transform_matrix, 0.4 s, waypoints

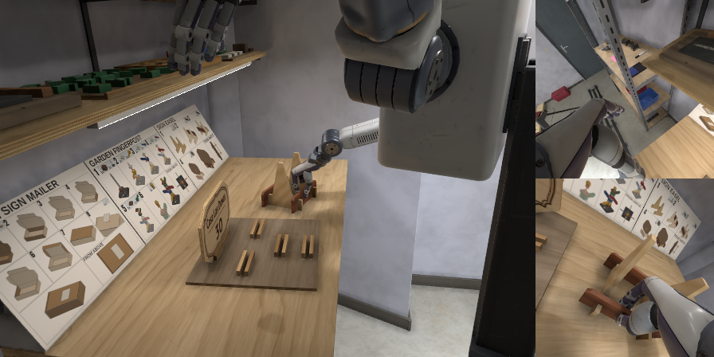R 553 -389 922, 0 1 -100, 100 0 0, 4, tips 15 36 125, 25 55 127, 7 56 125, -10 43 56, -22 42 51. L 312 310 1455, 29 -6 -95, 21 -97 12, 96, tips 15 12 123, 21 -106 124, 4 -106 125, -13 -107 122, -28 -104 102. Base. Camera -92 738 1488, 54 -76 -36, -83 -56 -5
right matrix: 0.001 1.000 0.000 0.553 1.000 -0.001 0.008 -0.389 0.008 0.000 -1.000 0.922; gripper: 0.004; thumb: 0.015 0.036 0.125; index: 0.025 0.055 0.127; middle: 0.007 0.056 0.125; ring: -0.010 0.043 0.056; little: -0.022 0.042 0.051
left matrix: 0.934 0.209 0.291 0.312 0.235 -0.970 -0.059 0.310 0.270 0.124 -0.955 1.455; gripper: 0.096; thumb: 0.015 0.012 0.123; index: 0.021 -0.106 0.124; middle: 0.004 -0.106 0.125; ring: -0.013 -0.107 0.122; little: -0.028 -0.104 0.102
base: 0.000 0.000 0.000

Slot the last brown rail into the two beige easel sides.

right matrix: 0.001 1.000 -0.003 0.552 1.000 -0.001 0.007 -0.388 0.007 -0.003 -1.000 0.920; gripper: 0.031; thumb: 0.015 0.020 0.124; index: 0.026 0.075 0.126; middle: 0.007 0.074 0.124; ring: -0.010 0.042 0.058; little: -0.021 0.042 0.051
left matrix: 0.934 0.209 0.290 0.313 0.235 -0.970 -0.059 0.310 0.269 0.124 -0.955 1.456
